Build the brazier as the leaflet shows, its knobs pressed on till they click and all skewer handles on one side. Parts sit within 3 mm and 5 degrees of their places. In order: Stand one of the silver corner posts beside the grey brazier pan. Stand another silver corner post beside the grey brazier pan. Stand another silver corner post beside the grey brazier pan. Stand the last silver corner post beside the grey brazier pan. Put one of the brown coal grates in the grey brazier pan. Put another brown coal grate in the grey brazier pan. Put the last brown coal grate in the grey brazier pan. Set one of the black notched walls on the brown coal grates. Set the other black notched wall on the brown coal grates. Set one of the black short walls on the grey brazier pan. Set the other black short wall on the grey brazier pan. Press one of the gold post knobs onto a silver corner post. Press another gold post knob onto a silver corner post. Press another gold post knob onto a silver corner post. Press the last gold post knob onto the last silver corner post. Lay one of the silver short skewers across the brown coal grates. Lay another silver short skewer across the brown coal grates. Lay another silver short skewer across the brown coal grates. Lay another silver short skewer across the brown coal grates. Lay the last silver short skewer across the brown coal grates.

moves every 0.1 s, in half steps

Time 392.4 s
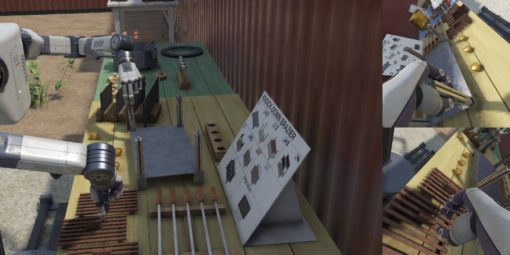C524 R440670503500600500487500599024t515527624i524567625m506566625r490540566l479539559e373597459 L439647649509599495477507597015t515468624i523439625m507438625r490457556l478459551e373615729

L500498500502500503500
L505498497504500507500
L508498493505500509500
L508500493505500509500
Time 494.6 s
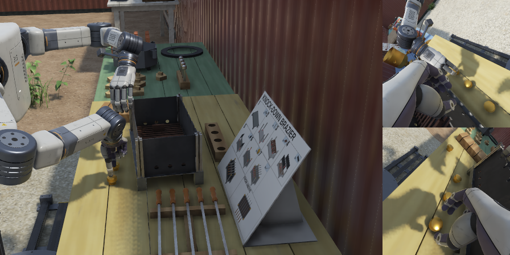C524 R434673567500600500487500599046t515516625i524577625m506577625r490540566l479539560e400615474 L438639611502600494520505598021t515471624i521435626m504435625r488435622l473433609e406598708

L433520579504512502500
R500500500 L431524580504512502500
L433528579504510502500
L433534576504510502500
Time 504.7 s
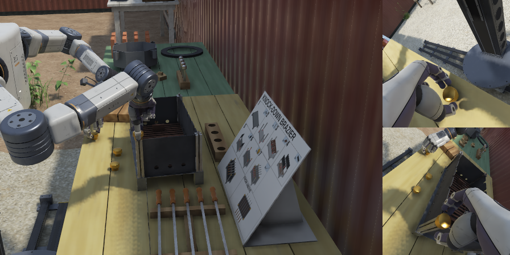C524 R458638558500600500487500599046t515518625i524578625m506578625r490542558l478540553e409605478 L403680653500600500539500592037t515479624i523427625m506427625r490459566l479461560e366609734

Rr500500504l500499504 L500502500i500504500
Ri500499500r500500504 Lt500497500i500505500m500504500
Rr500500502l500500502 Lt500497500i500505500m500504500
Rr500500502l501499502 Lt500497500
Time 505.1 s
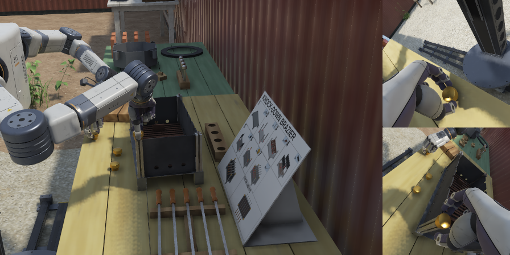C524 R458638558500600500487500599047t515516625i524577625m506578625r490541563l478539557e409605478 L403681653500600500539500592029t515476624i524433625m506431625r490459566l479461560e366609734

Rr500500502l501500502 Lt500497500i501500500m500504500
Lt500501500i500499500m500504501
Rr500499501l500500501
Rr500499501 Lt500494499i499504499m500501499l500500499
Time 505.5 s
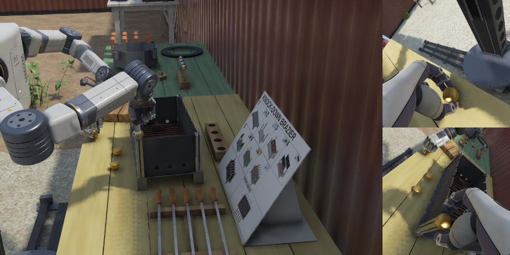C524 R458638558500600500487500599047t515516625i524577625m506578625r490541565l479539559e409605478 L403680653500600500539500592028t515477624i524432625m506435626r490459566l479461560e366609734

R500490500 L500492500t501484496i499508498m500503497r500500497l500500497
R498478501 L500480500t501485497m500503498
R494466506 L502462499500498500500t501485497m500506498r500500497
R487462517 L504446500t501486497i499508498r500500497l501499498e498478504
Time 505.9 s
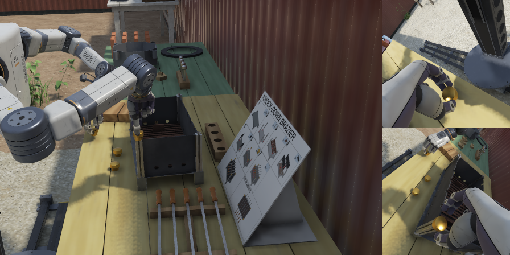C524 R457633559500600500487500599047t515516625i524577625m506578625r490540566l478539560e410604478 L403675653500600500538500593024t515473624i524434625m506434625r490460563l479460557e365608734

R471472538 L513428499500496500500t501485496i499509498m500507497l501499498e500472504
R456492556 L522414498500492500500r500500497l501499498e500472504
R444516570 L535406496500486500500r500500497l500500498e506470503
R441534574 L543408494500482500500t502483495i498510497m499508497l500500498
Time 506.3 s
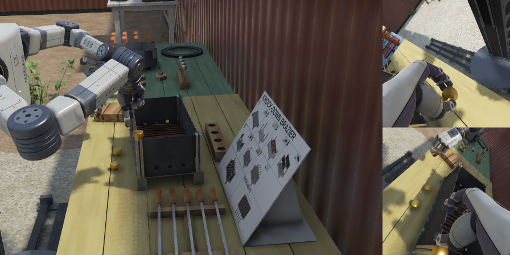C524 R450632570500600500487500599047t515516625i524577625m506578625r490540566l478539560e413604480 L407659653501600500532499595024t515473624i524434625m506434625r490460560l479459555e366602735

R444554570e516516519 L553412492498480501500t502480494i498511497m499509497r500499497l500500498
R448566565 L562416491498476501500t503478493i498512496m499510496l500499498
R455578557 L568426490500474500500r500499498l500499498
R459588549 L573432490500472500500r500499499
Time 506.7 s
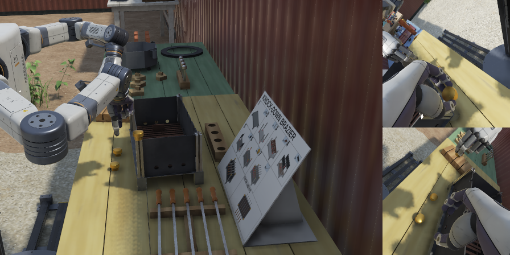C524 R437648585500600500487500599047t515516625i524577625m506578625r490540566l478539560e416609485 L422640650500600500514500599023t515473624i524434625m505435624r490459557l478459552e372597733

R470592536 L577444489500470500500r500499499
R477594528 L579454488500470500500
R485586518 L571472491500472500500t502482494i499510497m501508497r499499499e538484482
R492574510 L560490492500476500500t502484496i499509498m501507498e529488486
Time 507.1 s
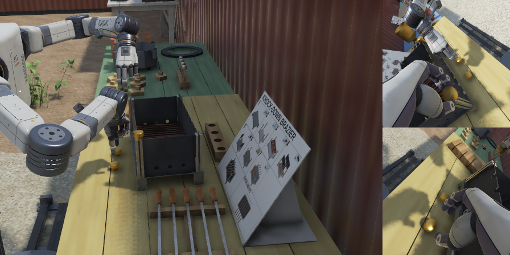C524 R433665590500600500487500599047t515516625i524577625m506578625r490540566l478539560e416619488 L436631648500600500495500600023t515473624i524434625m506435624r490458556l478458551e381594729

R498554504 L539508496500484500500
R498534501 L520516498t502483495i498510497
R498516501 L507512500501498497500m499508497
R500506500
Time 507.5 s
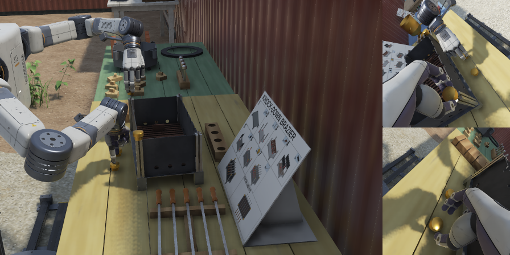C524 R433673591500600500487500599047t515516625i524577625m506578625r490540566l478539560e415622489 L442633648500600500487500599024t515473624i524434625m506434625r489457556l478458551e383594728

hold
hold
L499504498
L499510498t502480494i498511497m500509497
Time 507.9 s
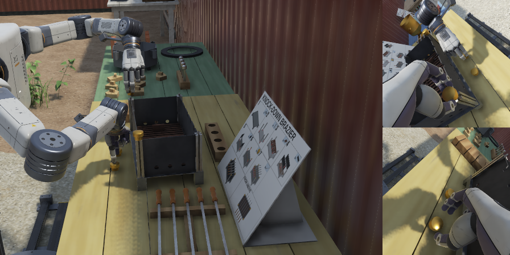C524 R433673591500600500487500599047t515516625i524577625m506578625r490540566l478539560e415622489 L441634647500600500487500599024t515473624i524434625m506435625r489457556l478458551e383594728

L499512498t502479494
L502512499
L500512500m500509496
L500512500
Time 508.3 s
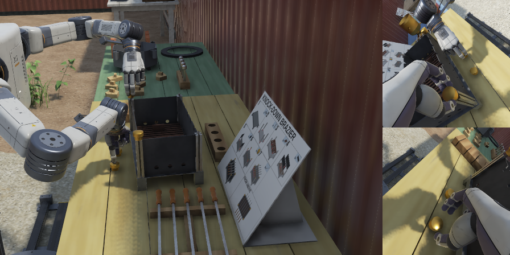C524 R433673591500600500487500599047t515516625i524577625m506578625r490540566l478539560e415622489 L441637647500600500487500599023t515473624i524434625m506435625r489457556l478458551e383595728

L500512500
L500512500
L500514500
L500520500t502478493i498513496m500510496
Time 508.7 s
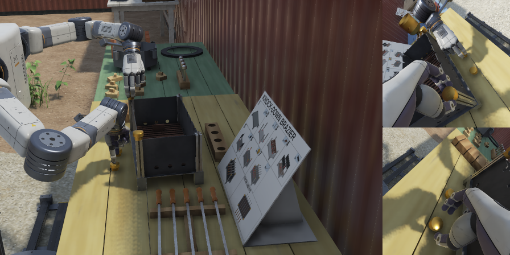C524 R433673591500600500487500599047t515516625i524577625m506578625r490540566l478539560e415622489 L442638647501600500487500599023t515473624i524434625m506435625r489457556l478458551e383596728

L500526500t502475491i498514495m500511495
L500530500t503472490i498515495m500512495
L501530502t503470488m500513495
L499524503t503470489
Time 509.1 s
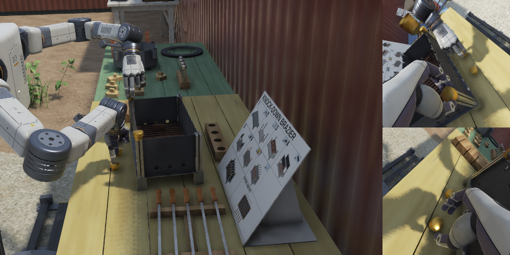C524 R433673590500600500487500599047t515516625i524577625m506578625r490540566l478539560e415622489 L441639647501600500487501599023t515474624i524436625m506436623r489457556l478458551e383596728

L499512503m499512496
L501498502
L501498502
hold
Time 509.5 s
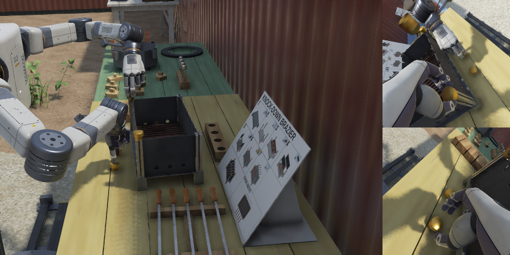C524 R433673591500600500487500599047t515516625i524577625m506578625r490540566l478539560e415622489 L442639647500600500487500599023t515473624i524435625m505435624r489457556l478458551e383596728

hold
hold
R500508500 L500498500t502477493i498511497m500510497
R500516500 Lt501492498i499504499m500503499
